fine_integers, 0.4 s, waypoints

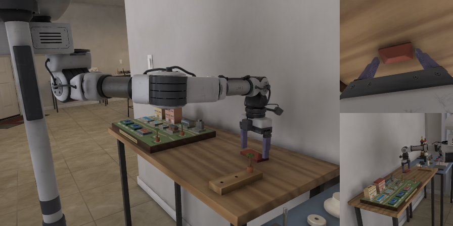R 766 -284 849, -1 1 -100, -15 -99 0, 99. Base. Camera 97 -851 1178, 49 84 -21, 86 -51 -5
76616,-28361,84901,-31278,2391,100,9904,0,0,0

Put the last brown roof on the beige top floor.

76617,-28351,83350,-31282,2393,96,9904,-9,-7,0
